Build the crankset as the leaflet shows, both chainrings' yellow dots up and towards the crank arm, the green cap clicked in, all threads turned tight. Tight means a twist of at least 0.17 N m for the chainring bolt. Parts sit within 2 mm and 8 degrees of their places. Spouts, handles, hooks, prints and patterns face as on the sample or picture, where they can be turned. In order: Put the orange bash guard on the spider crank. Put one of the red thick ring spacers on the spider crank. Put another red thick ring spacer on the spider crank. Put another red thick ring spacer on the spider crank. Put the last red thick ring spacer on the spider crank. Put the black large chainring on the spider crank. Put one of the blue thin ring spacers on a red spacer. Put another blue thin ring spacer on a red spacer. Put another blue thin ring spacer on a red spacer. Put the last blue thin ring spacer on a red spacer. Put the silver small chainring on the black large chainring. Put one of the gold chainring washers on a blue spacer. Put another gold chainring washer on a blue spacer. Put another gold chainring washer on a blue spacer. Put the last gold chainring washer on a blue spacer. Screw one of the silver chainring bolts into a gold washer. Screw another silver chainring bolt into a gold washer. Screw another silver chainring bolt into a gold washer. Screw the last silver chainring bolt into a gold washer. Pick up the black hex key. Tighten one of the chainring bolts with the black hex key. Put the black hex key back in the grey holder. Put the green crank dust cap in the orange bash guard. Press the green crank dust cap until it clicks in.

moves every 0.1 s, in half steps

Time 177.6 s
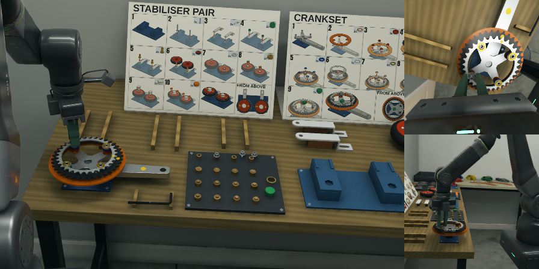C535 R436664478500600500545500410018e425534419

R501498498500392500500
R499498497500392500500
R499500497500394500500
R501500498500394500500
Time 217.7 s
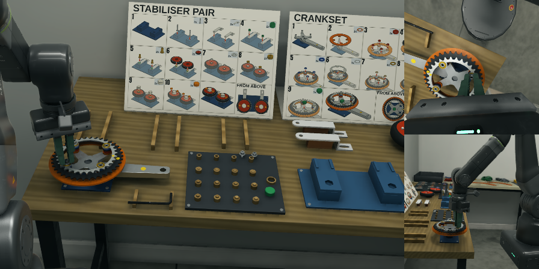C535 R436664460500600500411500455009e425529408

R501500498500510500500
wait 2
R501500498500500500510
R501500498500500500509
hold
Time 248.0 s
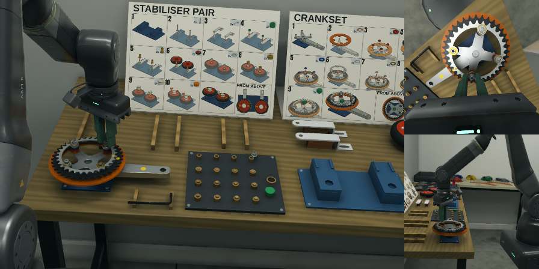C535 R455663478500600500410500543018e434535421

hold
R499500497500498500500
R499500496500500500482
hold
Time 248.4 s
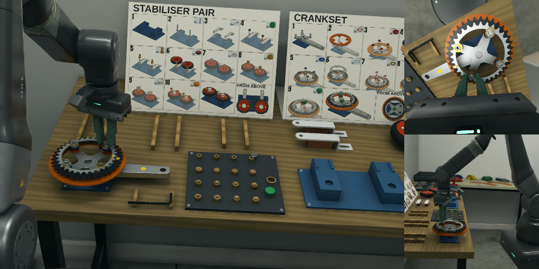C535 R455663478500600500406500534018e434535421

hold
hold
R501498498
hold
R501498498501508498500
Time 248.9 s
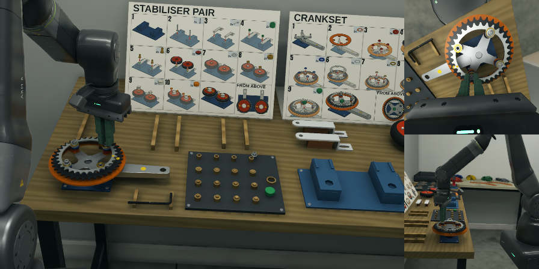C535 R455663478499600500406500534009e434535421

R501498498501546498500
R501498498500586500500
R501498498500604500500
R501498498500606500500
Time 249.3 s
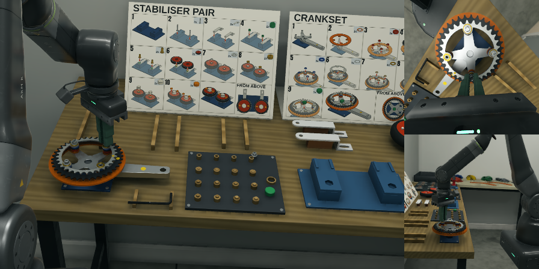C535 R454663478500600500438500578009e434535421

R501498498500606500500
R501498498500608500500
R501498498500608500500
R501498498500608500500
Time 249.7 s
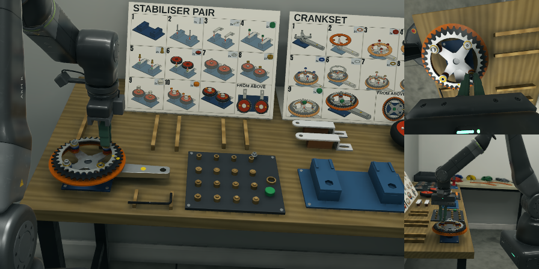C535 R454663478500600500505500600009e434535421

R501498496500608500500
R501498496498606499500
R501498496498606499500
R501498496500608500500
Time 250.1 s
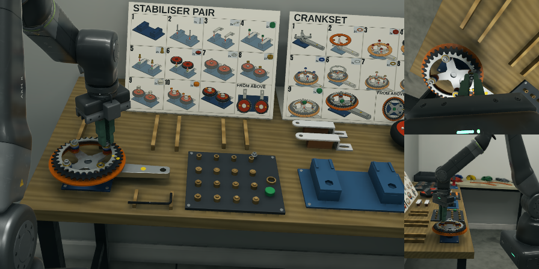C535 R454663478500600500576500565009e434535421

R501498496500608500500
R501498496500608500500
R499498496500608500500
R499498496499608502500
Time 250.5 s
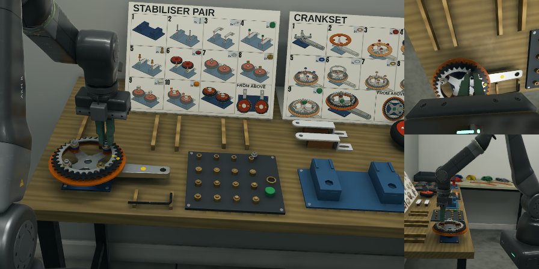C535 R455663478500600501597500478009e434535420

R499498496499606502500
R499498496498606499500
R499498496498608499500
R499498496499608502500
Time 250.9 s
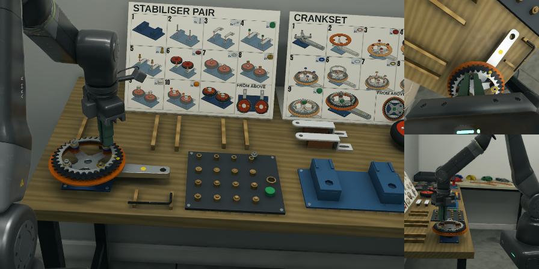C535 R455664478500600500550500413009e434535421

R499498497499608502500
R499498497500608500500
R499498497500608500500
R499498497500608500500
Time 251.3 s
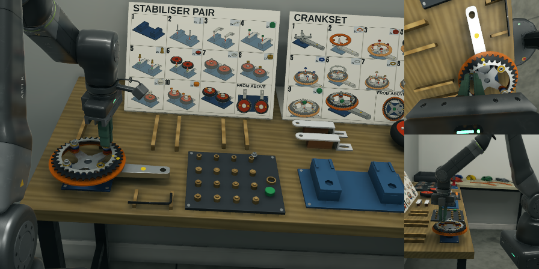C535 R455664478500600500480500402009e434535421

R499498497500606500500
R499498497500606500500
R499498497500608500500
R499498497500600500500
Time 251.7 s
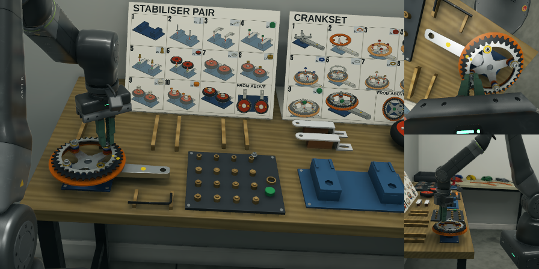C535 R455664478500600500410500457009e434535421

R499498497500562500500
R501498498500522500500
hold
hold
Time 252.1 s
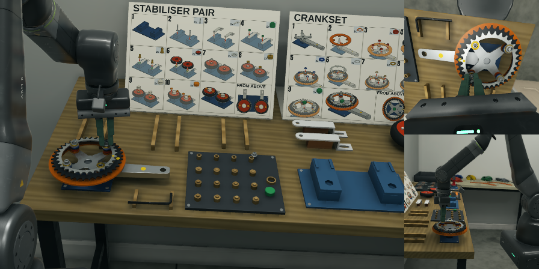C535 R455664478500600500401500483009e434535421

R501498498500500500510
hold
hold
hold
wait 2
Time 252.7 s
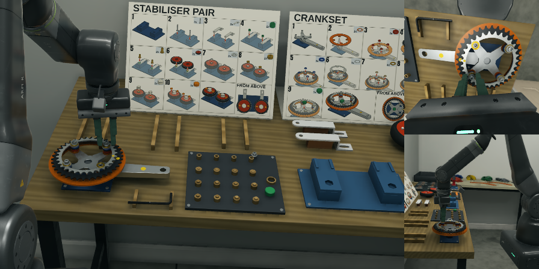C535 R455663478500600500401500483019e434535421

R498500499500492500500
R498500499500454500500
R499498497500414500500
R499498497502396501500
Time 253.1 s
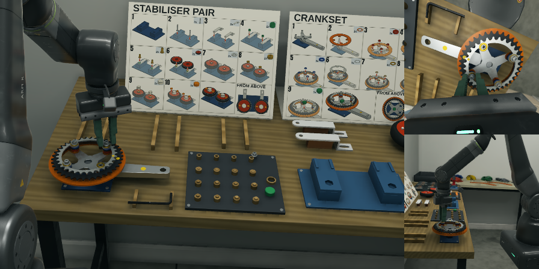C535 R455664478500600500413500451019e434535421

R499498497502392501500
R501498498500392500500
R501500498500392500500
R501500498500392500500
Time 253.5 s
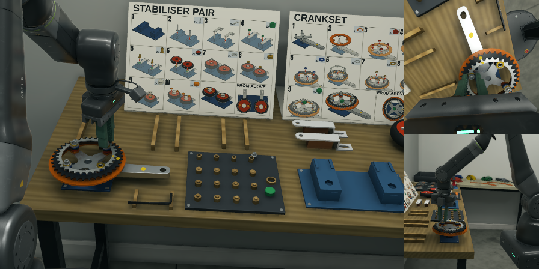C535 R455664478500600500477500403019e434535421

R499498497500392500500
R499498497500392500500
R499498497500392500500
R501500498500394500500
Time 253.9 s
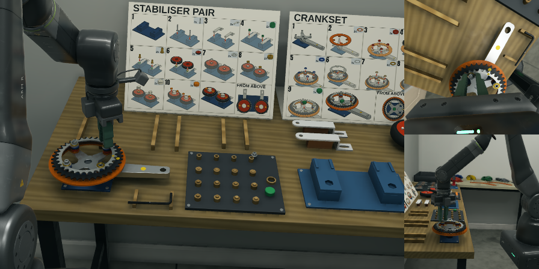C535 R455664478500600500556500417019e434535421

R500500500500394500500
R500498500502392501500
R499498497502392501500
R499498496501392498500
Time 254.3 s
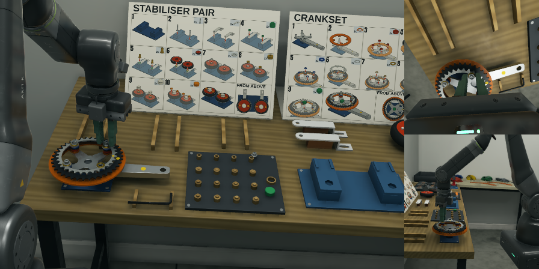C535 R455664478499600500599501484019e434535421

R499498497501392498500
R500498500500392500500
R500498500500392500500
R501500498500394500500
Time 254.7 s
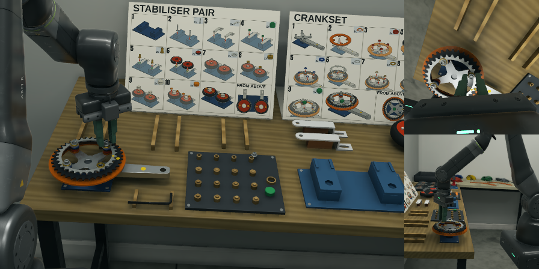C535 R455663478500600500578500562019e434535421

R499500497500394500500
R499498497500392500500
R499498497500392500500
R501498498500392500500
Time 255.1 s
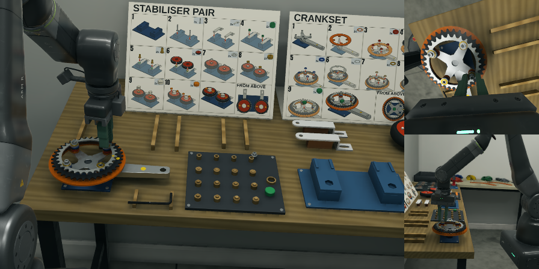C535 R455663478500600500508500600019e434535421

R501500498500392500500
R499500497502392501500
R499498497502392501500
R501498498501394498500
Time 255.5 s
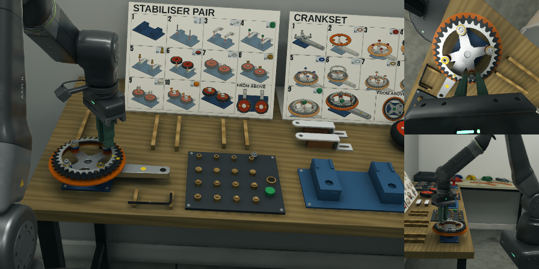C535 R455664478499600500440500580019e434535421

R501498498501400498500
R499498497500438500500
hold
R500500500500498500500
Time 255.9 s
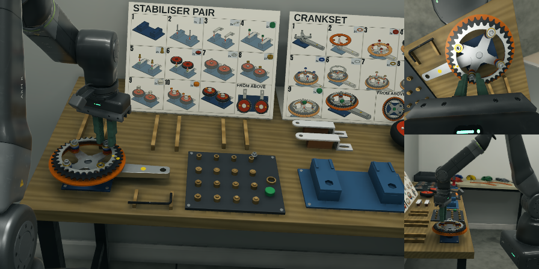C535 R455663477500600500406500534019e434535421

R500500500500500500481
hold
R499498497
hold
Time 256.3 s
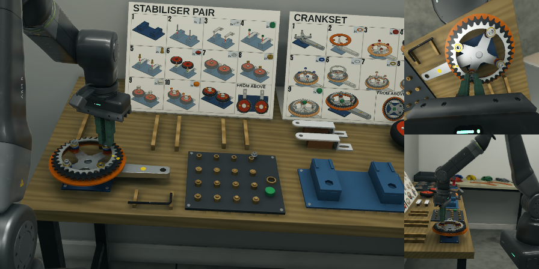C535 R455664478500600500406500534009e434535421

R499498497502508501500
R499498497502546501500
R499498497500586500500
R499498497500602500500
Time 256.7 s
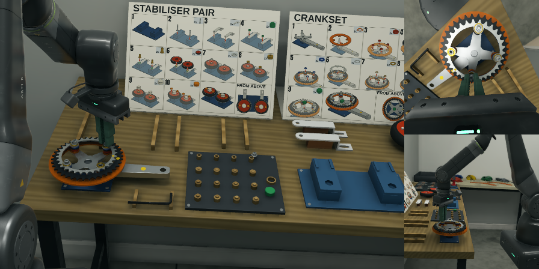C535 R455664478500600500423500563009e434535421

R499498497500606500500
R499498497499608502500
R499498497499608502500
R499498497500608500500
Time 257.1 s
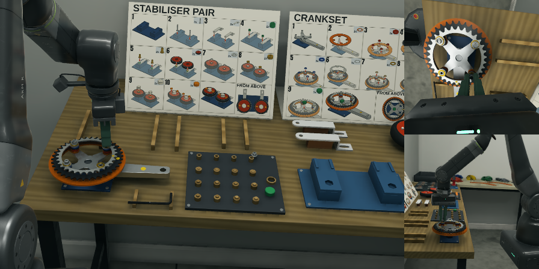C535 R455664478500600500493500600009e434535421

R499498497500608500500
R499498497500606500500
R499498497500606500500
R499498497500608500500
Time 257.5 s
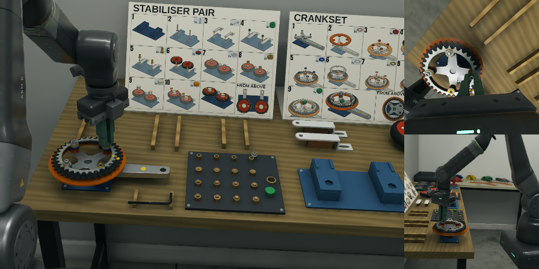C535 R455664478500600500568500573009e434535421

R499498497500608500500
R499498497500608500500
R501498498500608500500
R501498498500608500500
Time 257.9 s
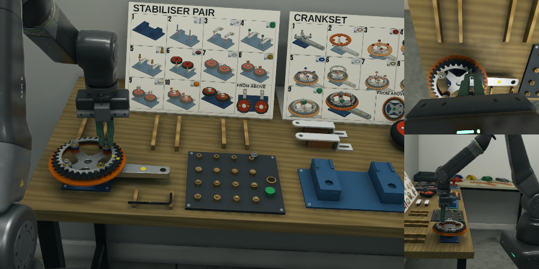C535 R455664478500600500600500509009e434535421

R501498498502606501500
R501498498502606501500
R501498498500608500500
R501498498500608500500
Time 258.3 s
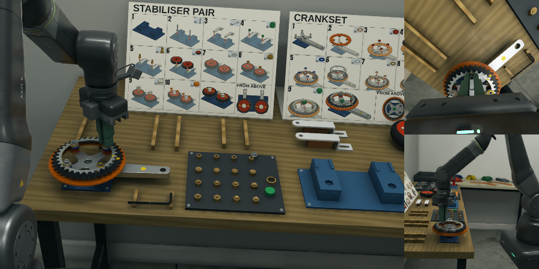C535 R455664478500600500575500434009e434535421

R501498498500608500500
R501498498500608500500
R501498498500608500500
R501498498500606500500
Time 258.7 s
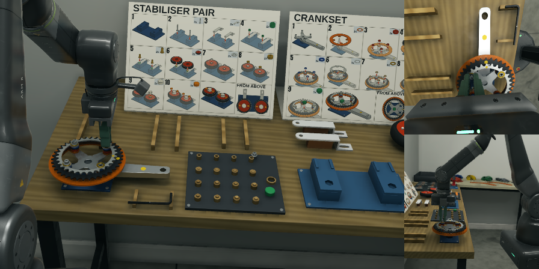C535 R455664478500600500491500400009e434535421

R501498498500606500500
R501498498500608500500
R501498498500608500500
R501498498501608498500
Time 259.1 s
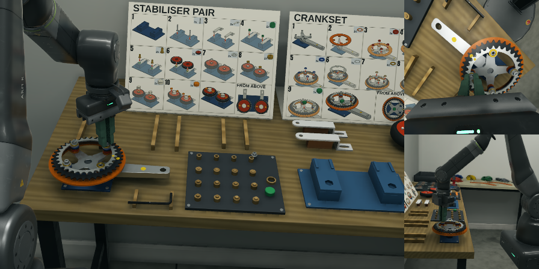C535 R455664478500600500428499431009e434535421

R501498498501600498500
R501498498500562500500
hold
hold
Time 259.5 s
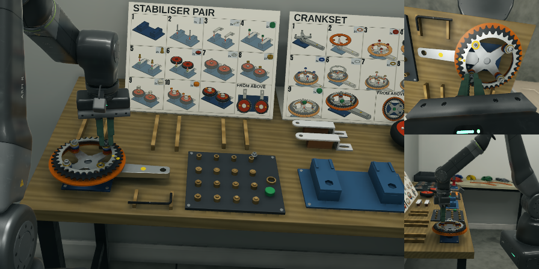C535 R455664478500600500402500482009e434535421

hold
R501498498500500500510
hold
hold
hold
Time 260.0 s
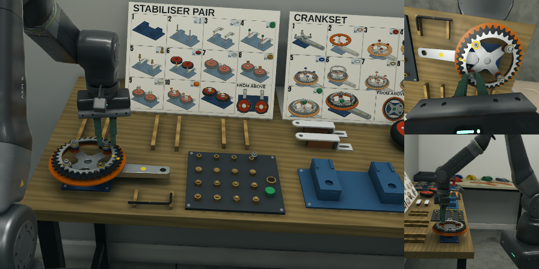C535 R455664478500600500402500482019e434535421

hold
R499500497
R499500497500476500500
R499498497500432500500
R499498497502402501500
